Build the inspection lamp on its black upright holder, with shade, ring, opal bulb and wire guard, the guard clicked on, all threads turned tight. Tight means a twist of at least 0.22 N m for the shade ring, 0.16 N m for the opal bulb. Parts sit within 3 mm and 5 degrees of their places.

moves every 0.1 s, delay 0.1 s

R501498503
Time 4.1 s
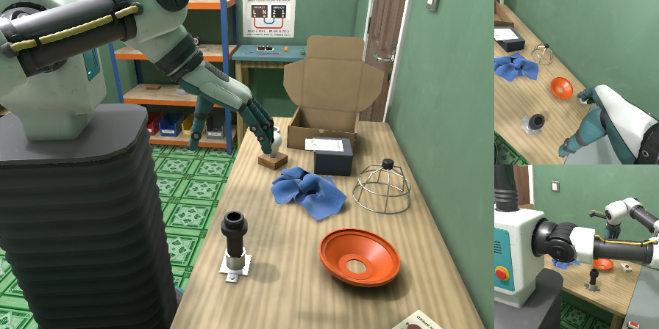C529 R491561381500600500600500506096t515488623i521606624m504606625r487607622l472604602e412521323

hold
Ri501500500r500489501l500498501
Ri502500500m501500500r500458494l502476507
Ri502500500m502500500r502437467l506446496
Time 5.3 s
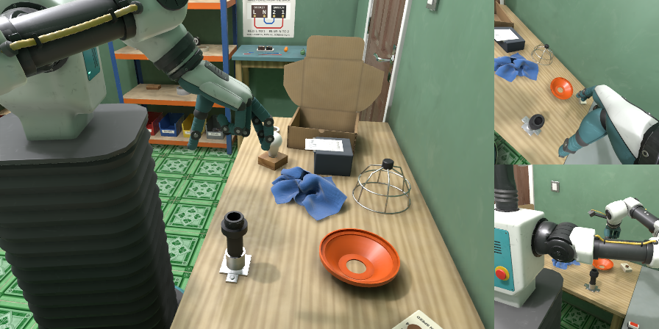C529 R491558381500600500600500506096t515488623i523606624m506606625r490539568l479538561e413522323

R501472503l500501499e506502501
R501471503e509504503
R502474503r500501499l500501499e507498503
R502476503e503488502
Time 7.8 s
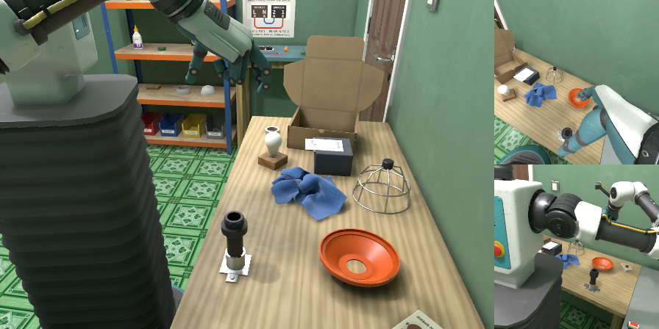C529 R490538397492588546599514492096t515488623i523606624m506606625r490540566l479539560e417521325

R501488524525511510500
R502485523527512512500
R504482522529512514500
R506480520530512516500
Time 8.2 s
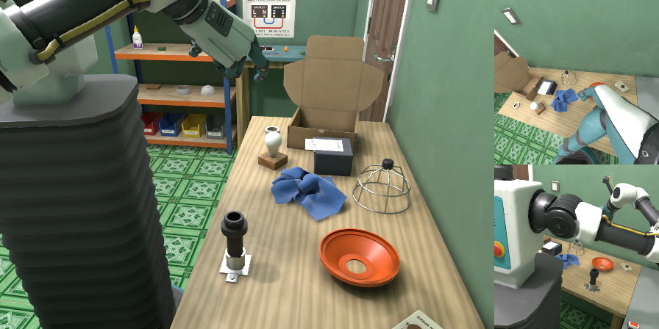C529 R491532407489562577593534485096t515488623i523606624m506606625r490540566l479539560e417524326

R508477518532514518500
R511475514534515520500
R513474509535515522500
R515474504536515525500
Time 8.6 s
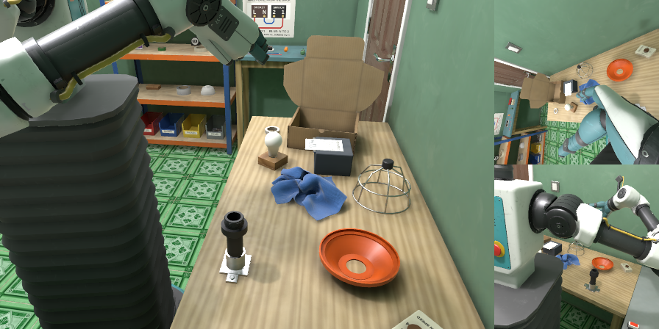C529 R495520413497516599576565492096t515488623i523606624m506606625r490540566l479539560e418530328

R518474499538515527500
R522476494539515529500
R525478487540514531500
R528482481541513533500
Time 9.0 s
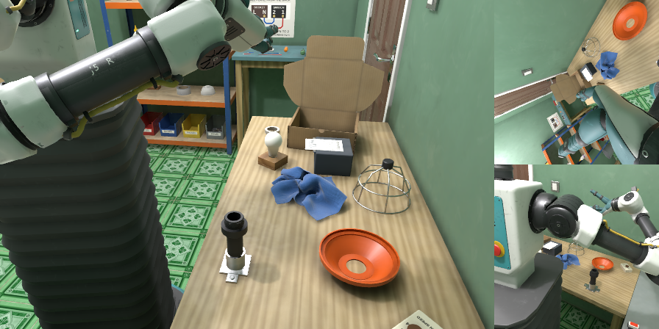C529 R506507408527459587540587529096t515488623i523606624m506606625r490540566l479539560e417537330

R530487475542513535500
R531494470543512536500
R532501464545511537500
R532510460547510538500
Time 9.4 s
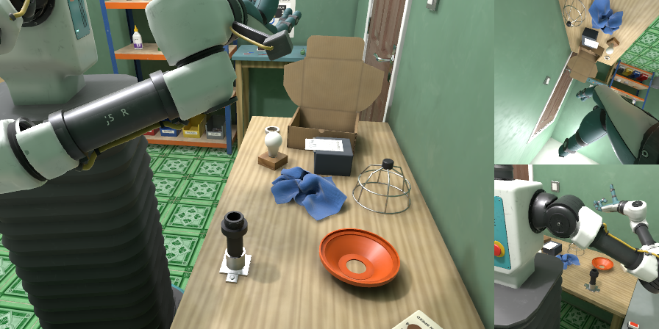C529 R519505394562440551509570571096t515488623i523606624m506606625r490540566l479539560e415544333

R531518458548509538500
R529527457549509538500
R527535456550508538500
R523543457552507537500
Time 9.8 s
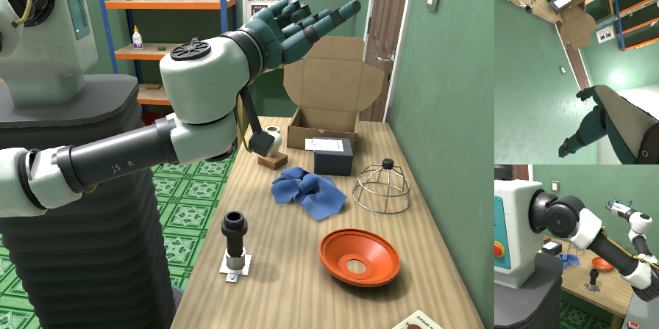C529 R532517373594466505498506600096t515488623i523606624m506606625r490540566l479539560e413551337

R520549459553508536500
R516554462554508534500
R512556466555509533500
R508556472554509531500
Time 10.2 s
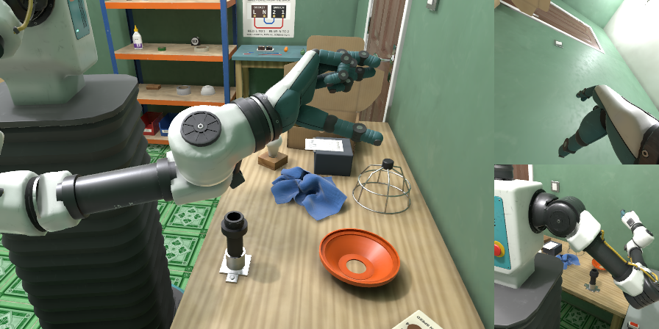C529 R539545354596527489527432568096t515488623i523606624m506606625r490540566l479539560e409558342

R505556477555510530500
R502556482555511528500
R500555489554512527500
R499553495552513526500
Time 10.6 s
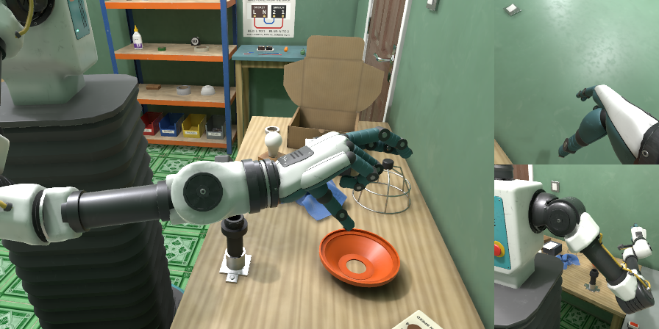C529 R539571348576563513564423497096t515488623i523606624m506606625r490540566l479539560e408564347

R498551500551514526500
R498546504548515526500
R500538507540515525500
R502528508530514523500
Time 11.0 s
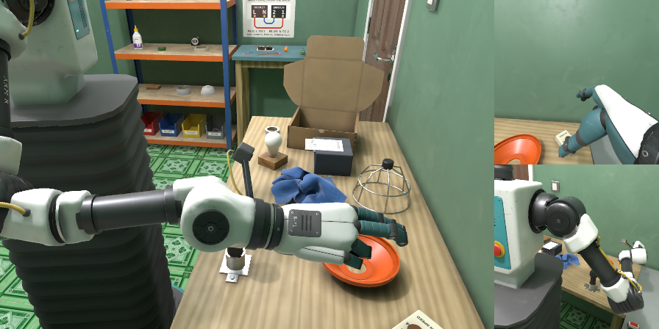C529 R538589350560569541577464448096t515488623i523606624m506606625r490540566l479539560e410569353

R504518509522512520500
R505510508516511518500
R505506508512510517500
R504502508510509516500
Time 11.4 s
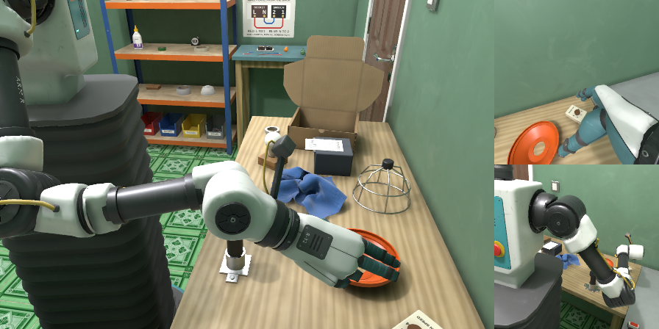C529 R540595354548571552571504429096t515488623i523606624m506606625r490540566l479539560e418571358

R503500509509508515500
R502499510508508514500
R501498510508508514500
R500496510508507514500
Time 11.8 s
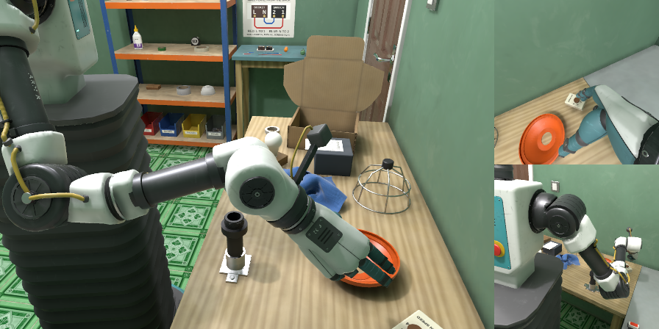C529 R540596357540573556560524424096t515488623i523606624m506606625r490540566l479539560e427572363

R499494511507507513500
R497494511506506512500
R496493511505506512500
R496493510505506511500
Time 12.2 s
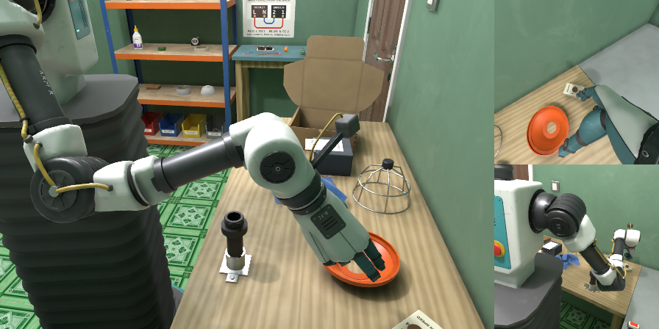C529 R539594361533574559547542422096t515488623i523606624m506606625r490540566l479539560e434570367

R496492510505505510500
R496492509504505510500
R496491509503504509500
R495492509503504508500
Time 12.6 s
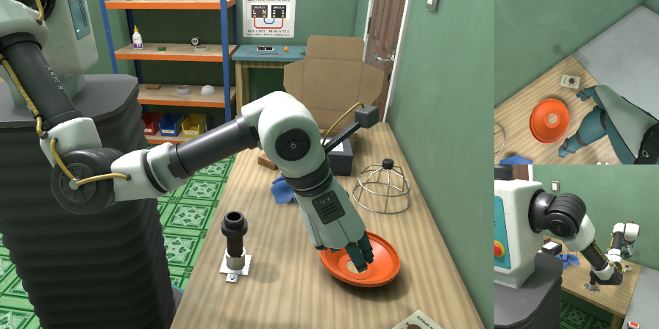C529 R538591366526574562533553422096t515488623i523606624m506606625r490540566l479539560e440569370

R495492508503504508500
R496492507502503507500
R496492506502502505500
R496494506502502505500
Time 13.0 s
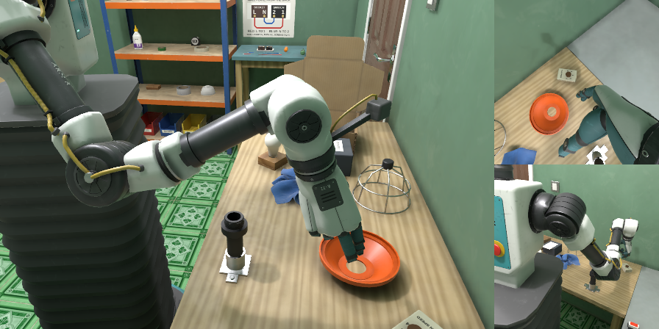C529 R536589368522574564524559423096t515488623i523606624m506606625r490540566l479539560e444567373

R496494505501502504500
R497495504500501503500
R498495503500501502500
hold
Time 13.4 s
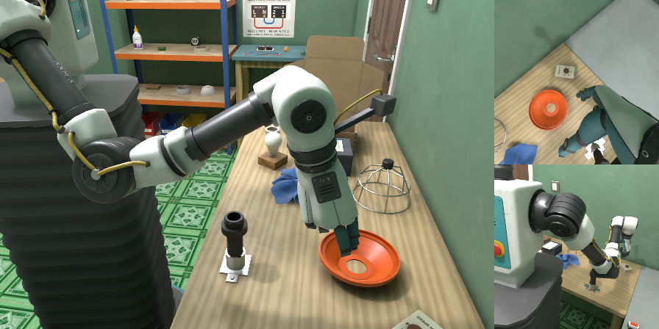C529 R535588369520574564520560423096t515488623i523606624m506606625r490540566l479539560e446567374

hold
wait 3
R498497502
R497496502
hold
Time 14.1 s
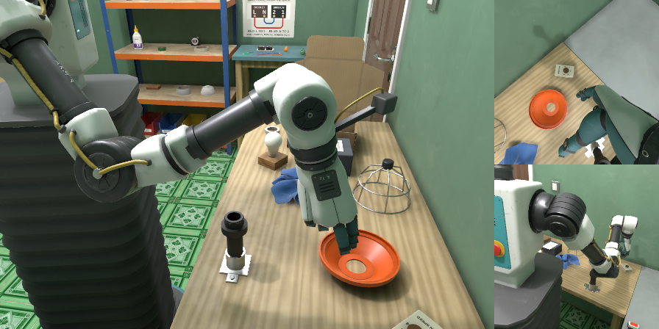C529 R535587370520574564520561423096t515488623i523606624m506606625r490540566l479539560e446567374

hold
hold
R501509501502507503500t500511501i500485501m500488500
R503522501505514506500
R505536501507522508500t500514501i500488500m500488500
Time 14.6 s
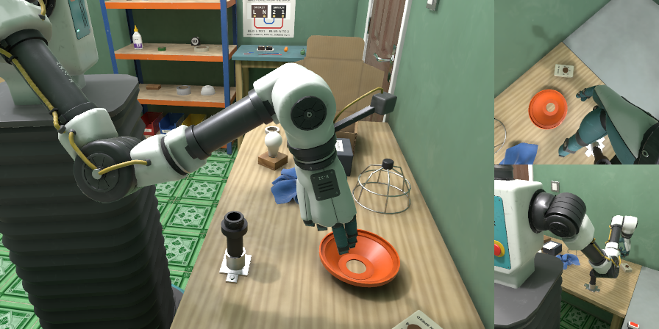C529 R535590370522574564513563423089t515494624i523596626m506599625r490540566l479539560e446567376

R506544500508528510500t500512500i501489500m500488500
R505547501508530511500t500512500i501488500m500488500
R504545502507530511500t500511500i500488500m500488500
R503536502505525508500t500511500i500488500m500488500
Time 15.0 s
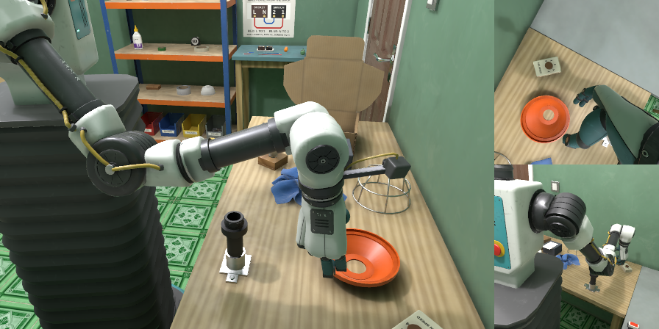C529 R539609369536570561475570434058t515509624i524581626m506584625r490540566l479539560e450567381

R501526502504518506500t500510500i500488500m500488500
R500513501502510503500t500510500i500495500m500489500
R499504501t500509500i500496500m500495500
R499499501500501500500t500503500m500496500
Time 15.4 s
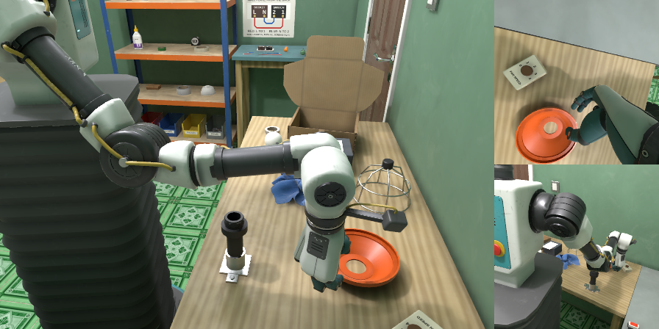C529 R540619369544570555455571446033t515522625i524569626m506570626r490540566l479539560e452566383

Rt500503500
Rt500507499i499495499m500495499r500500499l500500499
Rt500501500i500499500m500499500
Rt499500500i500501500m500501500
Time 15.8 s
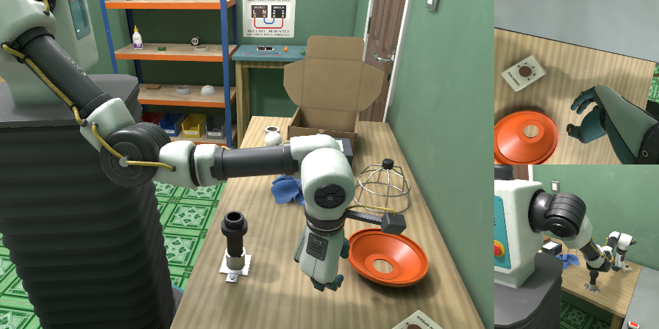C529 R540619370545570555455571446023t515528624i523565625m506566625r490540566l479539560e452566383

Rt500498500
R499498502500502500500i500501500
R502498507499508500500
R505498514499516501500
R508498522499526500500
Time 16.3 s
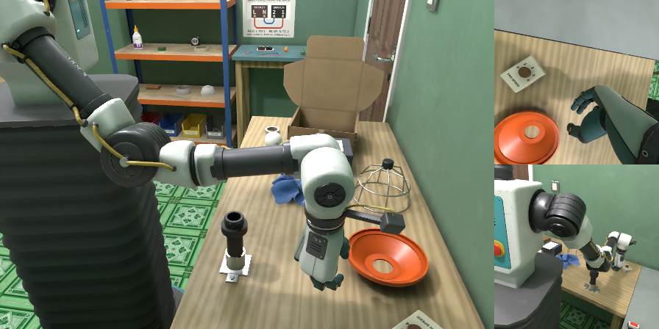C529 R541619372550571549449570451026t515526624i524567625m506568625r490540566l478539559e453566386

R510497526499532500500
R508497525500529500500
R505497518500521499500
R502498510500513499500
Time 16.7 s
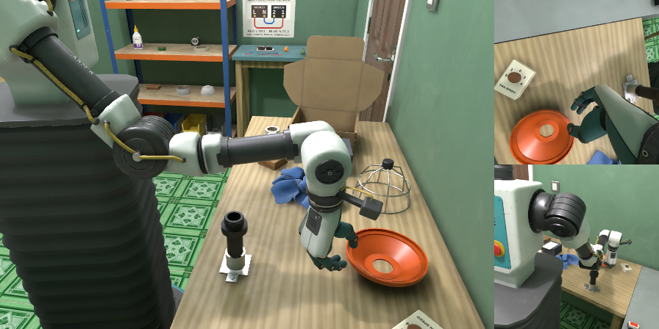C529 R546619380564571528434570472026t515526624i524567625m506568625r490540566l478539559e454567396

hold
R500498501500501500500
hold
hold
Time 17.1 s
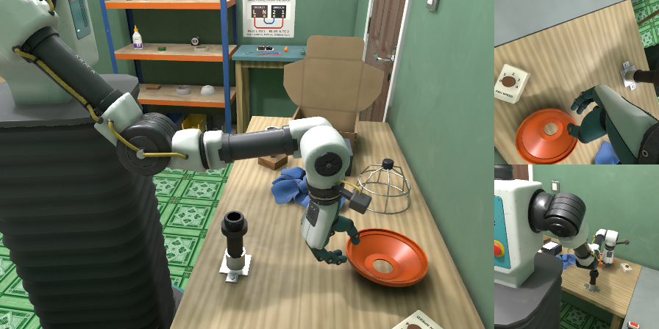C529 R546619381567571523433570477026t515526624i524567625m506568625r490540566l478539559e454567397

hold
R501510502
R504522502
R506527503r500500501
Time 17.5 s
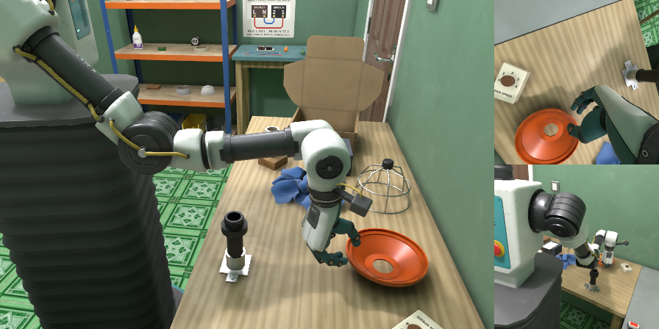C529 R547624381567571523433570477026t515526624i524567625m506568625r490540566l478539559e455566397

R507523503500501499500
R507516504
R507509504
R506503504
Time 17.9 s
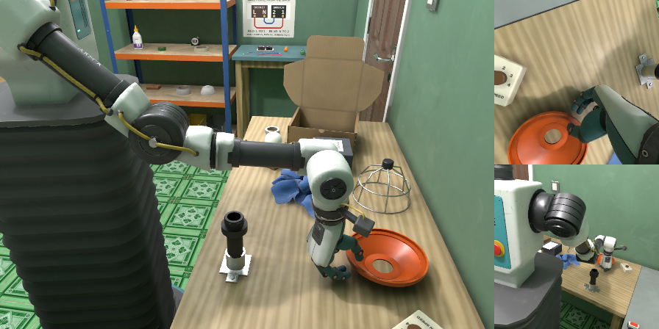C529 R551632382567571522433571478026t515526624i524567625m506568625r490540566l478539559e460561399

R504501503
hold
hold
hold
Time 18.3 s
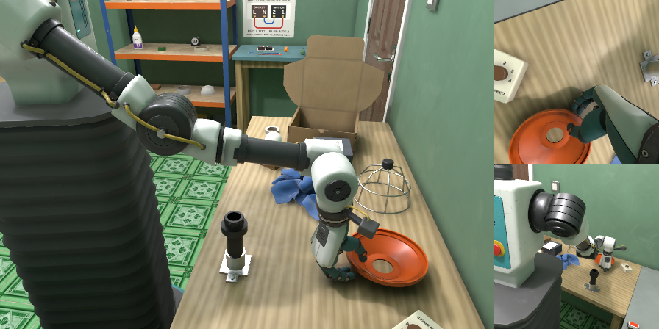C529 R552632383567571522433571478026t515526624i524567625m506568625r490540566l478539559e462559400

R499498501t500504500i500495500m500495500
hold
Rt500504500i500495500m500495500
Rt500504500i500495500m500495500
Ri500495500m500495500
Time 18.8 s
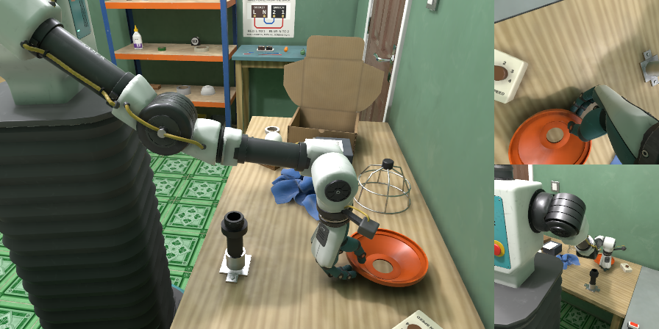C529 R552633383567571522433571478015t515531624i524561626m506561625r490540566l478539559e463559400

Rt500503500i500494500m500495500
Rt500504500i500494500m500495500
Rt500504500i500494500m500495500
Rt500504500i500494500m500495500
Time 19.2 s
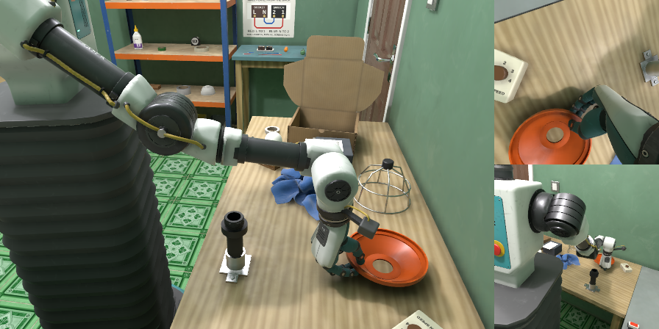C529 R553632383567571522433571478004t515535624i524554626m506555626r490540566l478539559e463559400

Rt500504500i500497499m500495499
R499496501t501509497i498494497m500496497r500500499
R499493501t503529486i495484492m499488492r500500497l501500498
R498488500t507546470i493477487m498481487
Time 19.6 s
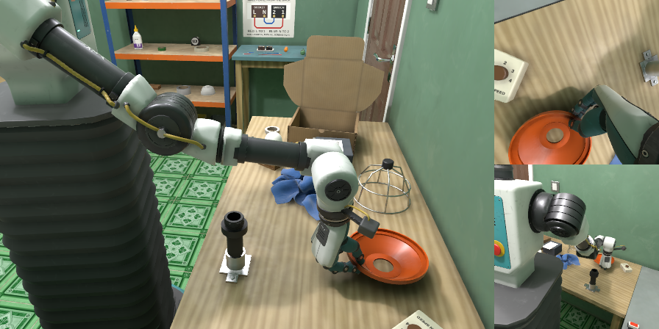C529 R553631383567571522433571478000t514538624i522549625m506550623r490540565l479539558e462559400

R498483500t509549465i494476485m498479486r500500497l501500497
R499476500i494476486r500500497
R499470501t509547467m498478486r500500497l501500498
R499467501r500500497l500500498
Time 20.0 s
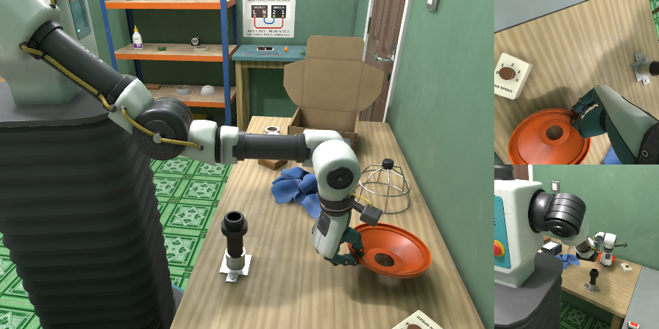C529 R552621383567571522433571478000t515539623i523549625m506550623r490540561l479539555e460562399

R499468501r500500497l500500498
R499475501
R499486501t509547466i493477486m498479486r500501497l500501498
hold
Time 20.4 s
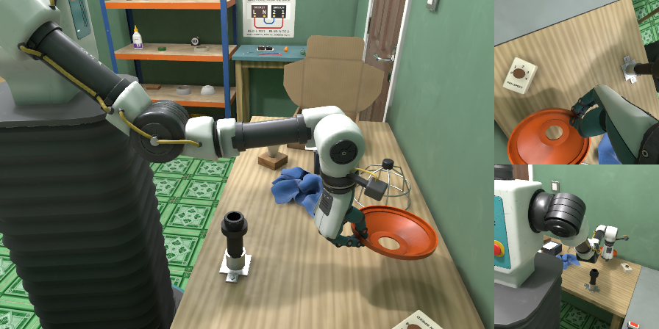C529 R552614383567571522433571478000t515539623i523549625m506549623r490540559l479540553e459562399

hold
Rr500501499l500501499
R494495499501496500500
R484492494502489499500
